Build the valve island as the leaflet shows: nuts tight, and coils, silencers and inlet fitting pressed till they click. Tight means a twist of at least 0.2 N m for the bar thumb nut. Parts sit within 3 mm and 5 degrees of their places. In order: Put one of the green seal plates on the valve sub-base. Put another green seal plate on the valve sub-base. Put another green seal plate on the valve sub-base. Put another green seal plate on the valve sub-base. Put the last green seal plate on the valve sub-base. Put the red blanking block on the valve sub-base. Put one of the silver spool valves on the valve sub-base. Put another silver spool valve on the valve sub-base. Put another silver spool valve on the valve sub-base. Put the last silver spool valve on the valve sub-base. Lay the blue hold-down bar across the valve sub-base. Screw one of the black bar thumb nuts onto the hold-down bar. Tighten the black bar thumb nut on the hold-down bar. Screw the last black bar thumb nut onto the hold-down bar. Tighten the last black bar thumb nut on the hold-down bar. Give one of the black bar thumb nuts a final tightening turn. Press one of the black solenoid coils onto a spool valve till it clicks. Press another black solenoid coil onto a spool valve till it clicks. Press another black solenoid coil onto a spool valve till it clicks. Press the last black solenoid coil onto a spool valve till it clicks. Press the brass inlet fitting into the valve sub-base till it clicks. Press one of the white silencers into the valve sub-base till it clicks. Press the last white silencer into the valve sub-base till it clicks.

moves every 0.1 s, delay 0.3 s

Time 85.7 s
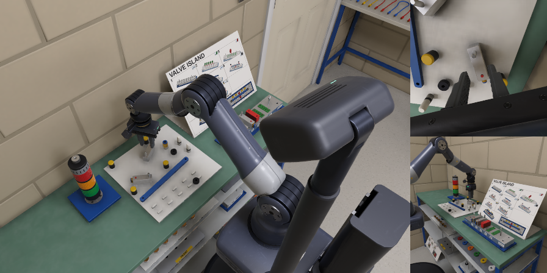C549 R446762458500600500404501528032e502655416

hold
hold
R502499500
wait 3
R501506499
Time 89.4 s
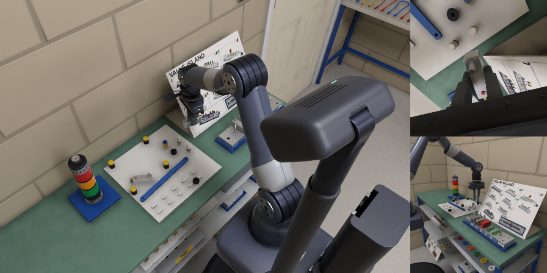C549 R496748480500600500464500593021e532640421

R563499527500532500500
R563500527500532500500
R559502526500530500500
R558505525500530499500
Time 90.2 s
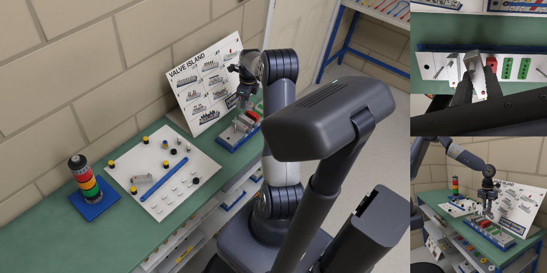C549 R548749503500600499553501585021e555645434

R505519502501503500500
R500510499
hold
hold
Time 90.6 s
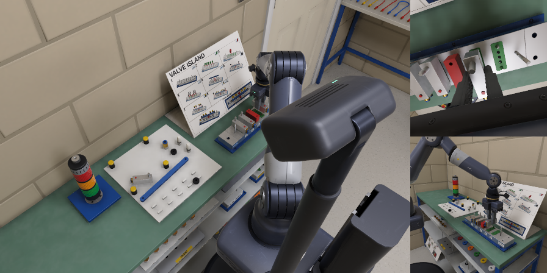C549 R560759509500600500570500572021e559652440

hold
hold
R499499499
R498499499
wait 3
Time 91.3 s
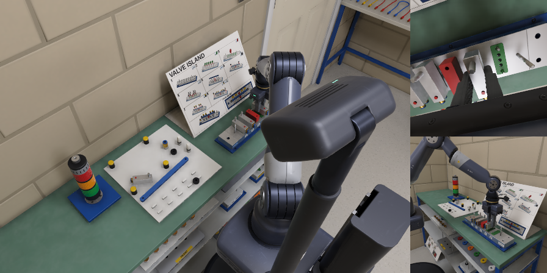C549 R560761509500600500570500572021e559652440

R500500499
R499501499
R499503499
R500503500
R500504500
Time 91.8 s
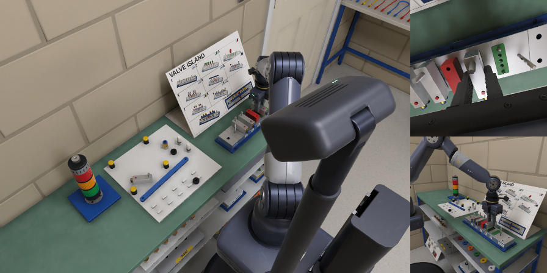C549 R560761509500600500570500572021e559652440

R500504499
R500504499
R500504499
R500503499
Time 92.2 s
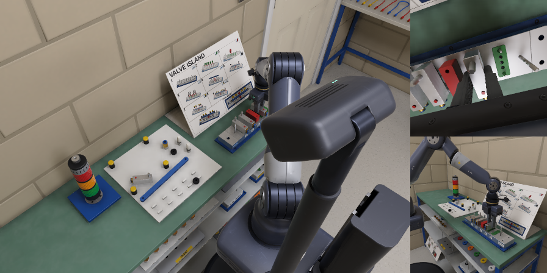C549 R560763509500600500570500572021e559653441

hold
hold
R500499499500500500510
R500499499500500500506
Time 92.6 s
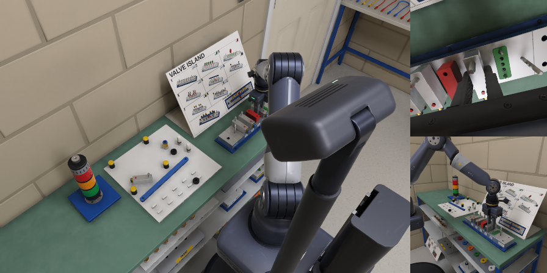C549 R560765509500600500570500572021e559654442

hold
hold
hold
hold
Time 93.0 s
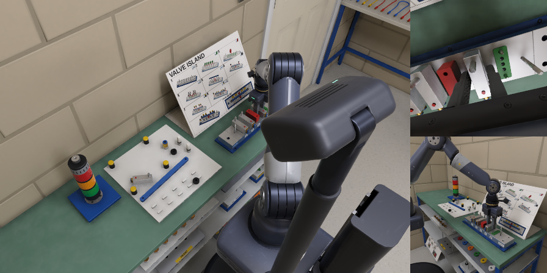C549 R560765509500600500570500572027e559654442

R500489499
R499476499
R497462497500501500500
R492456493500505500505
R475467481500514500500
R457486469500523500500
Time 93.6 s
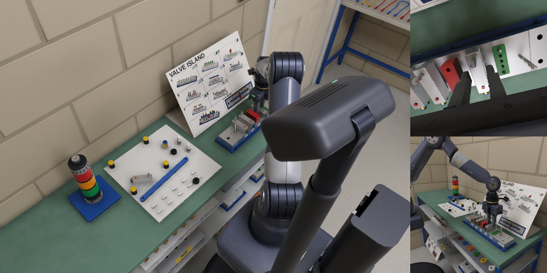C549 R560760509500600500570500572027e559652440

R448496463500528500500
R446499461500531500500
R446501460500531501500
R445502460500531501500
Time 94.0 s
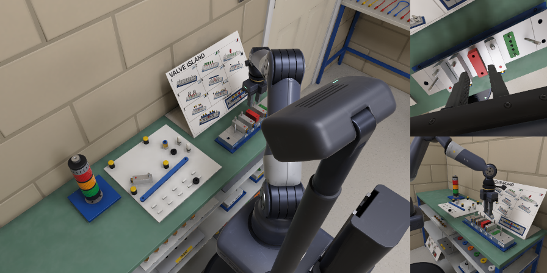C549 R549747501500600500582500557032e554642430

R444501459500532501500
R443501459500532501500
R444502460500531501500
R445502460500531501500
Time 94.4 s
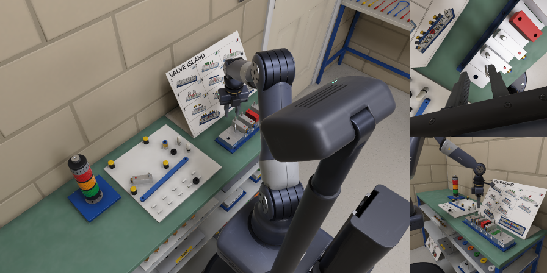C549 R526747484500600500599500514032e544636420

R444502460500532501500
R443502459500532501500
R444502459500532501500
R444501459500532502500
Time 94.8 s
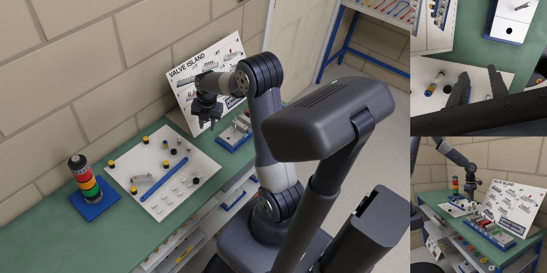C549 R501748467501600501594500467032e534634412

R445502460500531502500
R444504461499532501500
R447506463499530501500
R451510465500528501500
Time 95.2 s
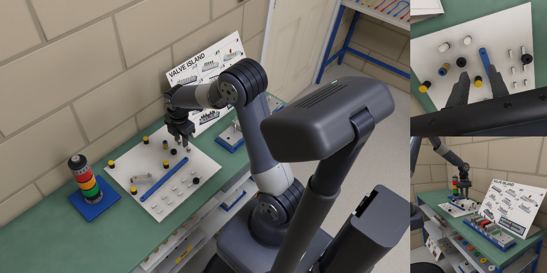C549 R474749447500600501564500423032e521636403

R457516469500525501500
R464522474500520501500
R478522484500513501500
R491518493500506501500
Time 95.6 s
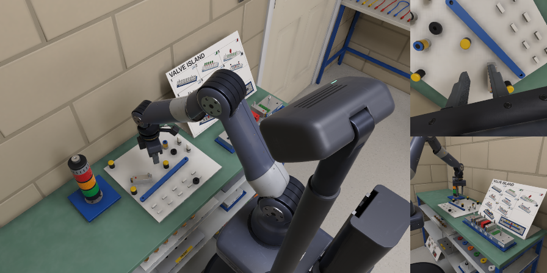C549 R454752433501600500530500405032e511640400

R498510499
hold
hold
R501499500
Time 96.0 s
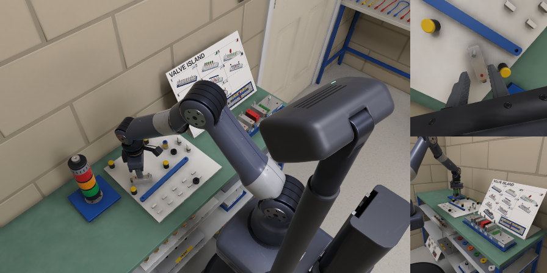C549 R444761425501600501510500400032e501646398

hold
hold
R502500501
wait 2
R502499500
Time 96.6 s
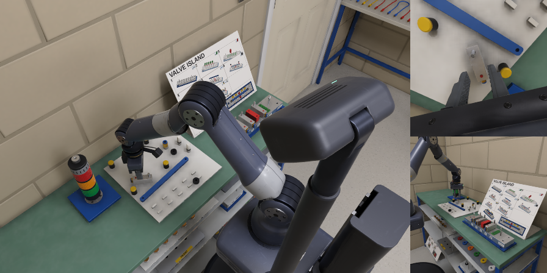C549 R443761425500600501510500400032e501647399

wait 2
R502506500
R503513501
R503520501500499500500
R502522500
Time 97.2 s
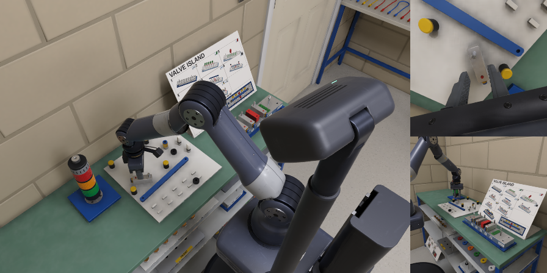C549 R444762425500600500510500400032e501646399

R501518500
R501511500
R501505500
hold
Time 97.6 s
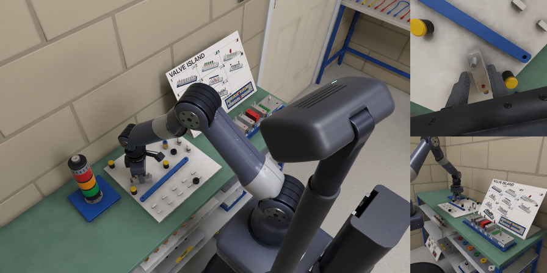C549 R444770426500600500511500401032e498650401

hold
R501499500500500500468
hold
hold
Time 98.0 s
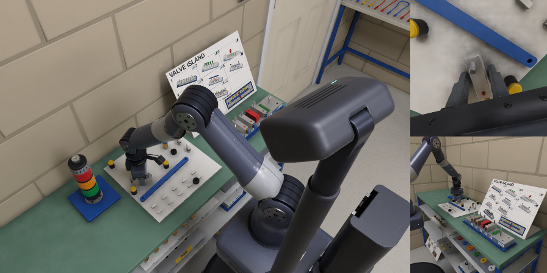C549 R444773426500600501511500401032e496652401

hold
hold
hold
R501488500
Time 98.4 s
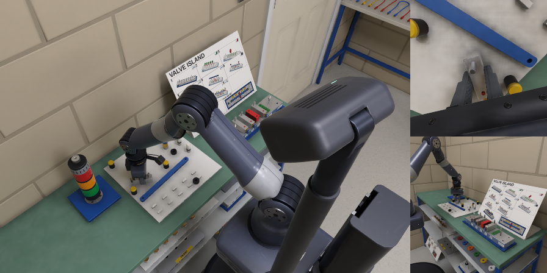C549 R444773426500600501511500401022e496652401

R502475500
R507461504500497501500
R514452509499493500500
R528456520499486500500
R541466530500479500500
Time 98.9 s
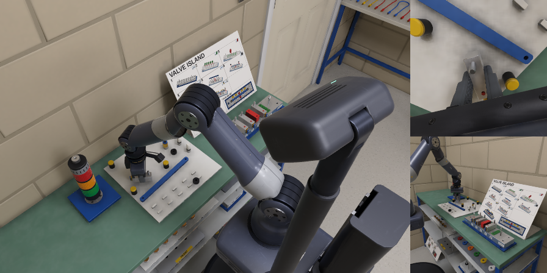C549 R444768426500600501511501401021e499649400

R550479536500475499500
R554487539500472499500
R555495540500471499500
R557498542500470500500
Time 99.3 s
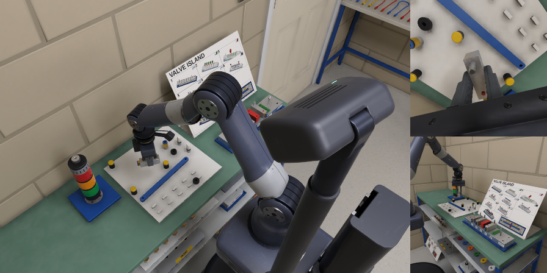C549 R458749436499600500535500406021e516637401

R557499542501470500500
R559499542501470499500
R557500541500470499500
R557500542500469499500
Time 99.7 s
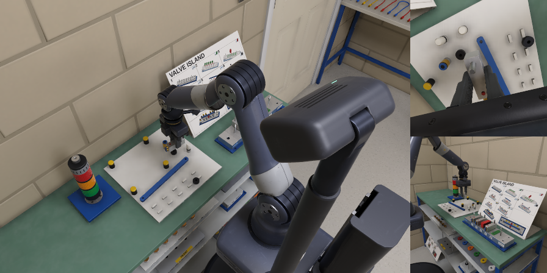C549 R478747451499600499567500426021e525635405

R557500542500470499500
R557499541500470499500
R557500542501470499500
R556500541501470499500
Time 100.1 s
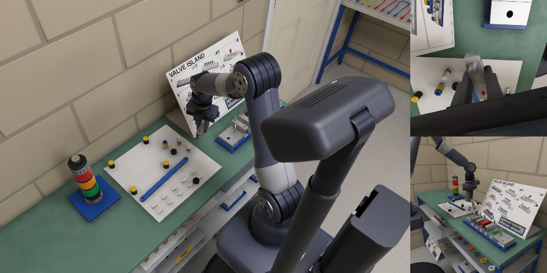C549 R506747471499600500595501468021e538635415

R557500542500470499500
R557499542500470499500
R555500541500470499500
R554501540500471500500
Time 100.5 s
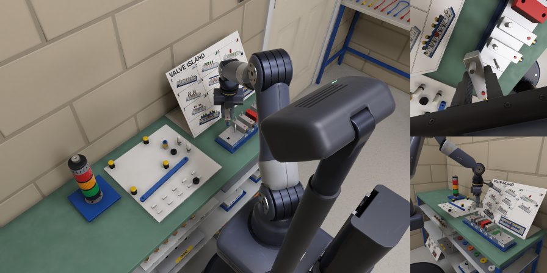C549 R527747487500600500600500507021e545637422

R550503537500473500500
R547506534501475499500
R533517524501482499500
R521528515501489500500
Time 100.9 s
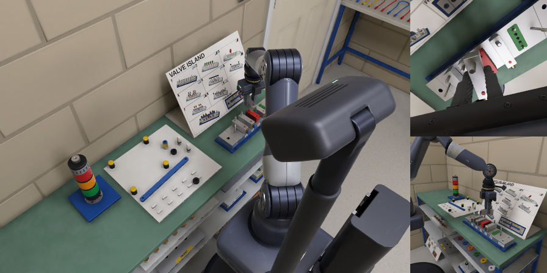C549 R551748504499600499587501548021e555645433

R509528507500495500500
R502520501
R499511499
hold
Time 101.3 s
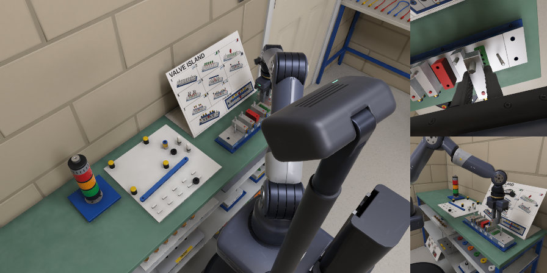C549 R567757516499600500570501571021e562656443

hold
hold
hold
hold
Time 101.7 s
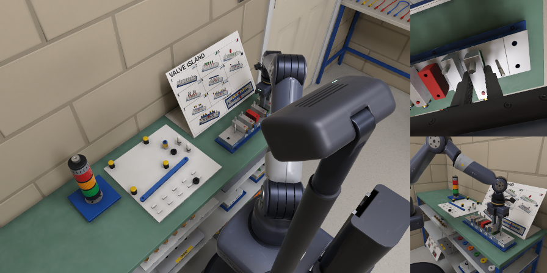C549 R567761516500600500570500572021e562657445

R499499499
R498499498
hold
R500499499
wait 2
R501500501
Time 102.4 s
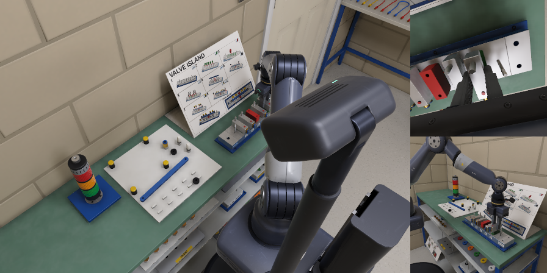C549 R566761516500600500570500572021e562657444

R502502502
R502503501
R501503500501499500500
R500503499
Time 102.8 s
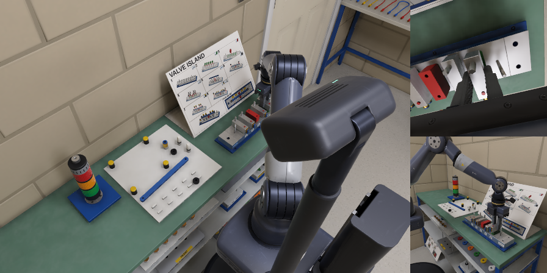C549 R566761516500600500570500572021e562657445

R500504499
R500504498
R500504498
hold
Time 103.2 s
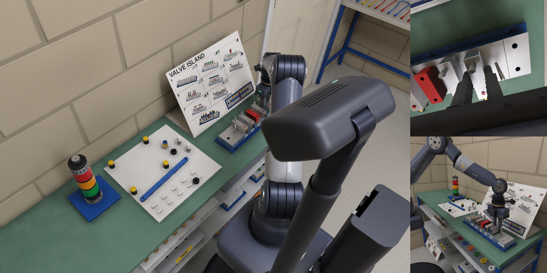C549 R567763517500600501569500572021e562658445

hold
hold
R499500498499500500510
R499500498499500500504
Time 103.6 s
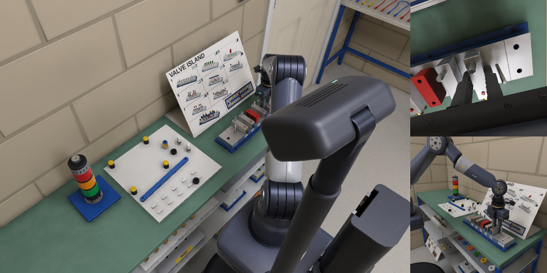C549 R567764517500600501569500572021e563659446

R500499499
hold
hold
hold
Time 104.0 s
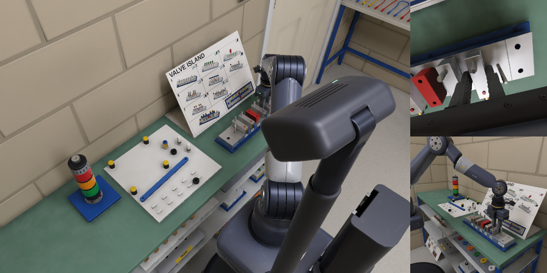C549 R567765516500600500569500572025e562659446

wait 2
R500489499
R499477499
R497462497501501500500
R492456492500503500503
R477468479500510500500
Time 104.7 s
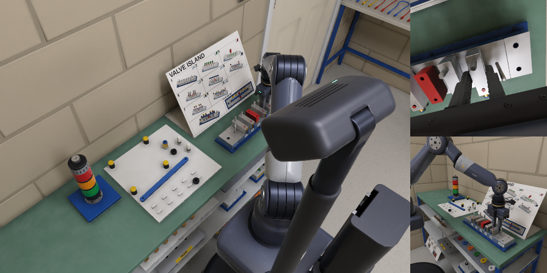C549 R567760516500600500569500572025e562657444

R461486466500517500500
R453496458500520500500
R450499456500521500500
R449500455500521500500
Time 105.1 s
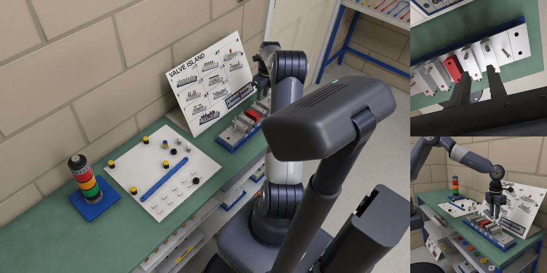C549 R560747510500600500576500564028e560649438

R449501455500522501500
R448501454500522501500
R448502455500522501500
R447502454500522501500
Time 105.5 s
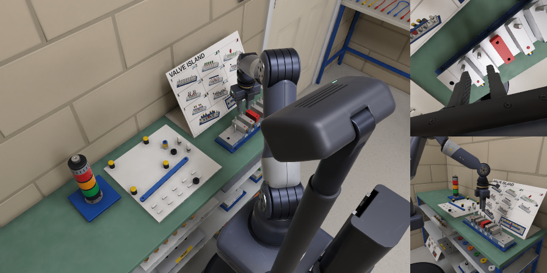C549 R538747492501600500593499537028e550639426

R449502455500522501500
R449501456499522501500
R449502456499522501500
R449502456500522501500
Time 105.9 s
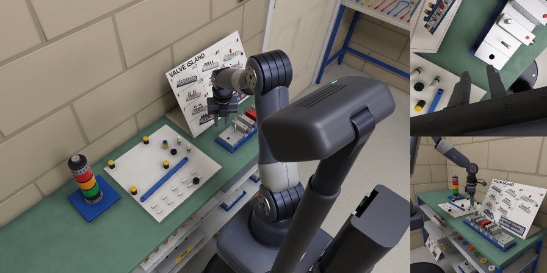C549 R515748472500600501600500505028e541634414

R449502455500521501500
R450505457500521501500
R452509459499521501500
R454516461499519501500
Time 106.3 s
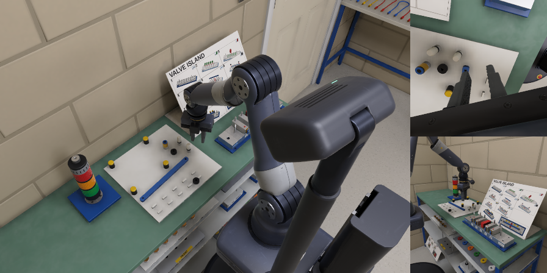C549 R493749452500600501596500472028e533632405

R460523467500516501500
R468532473500513501500
R478536482500509501500
R488531491499505501500
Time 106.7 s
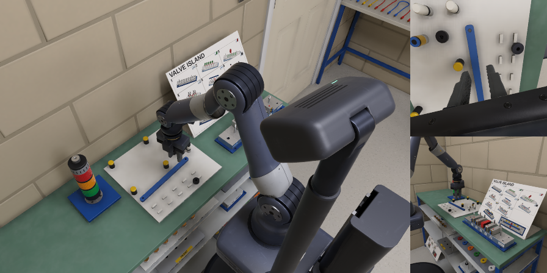C549 R471756433501600501582500443028e519635400

R496522497499502501500
R500510500
R501503500
hold
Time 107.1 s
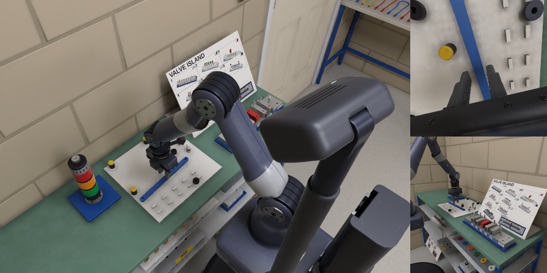C549 R465768428501600500577500436028e509641401

hold
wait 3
R502499501
hold
hold
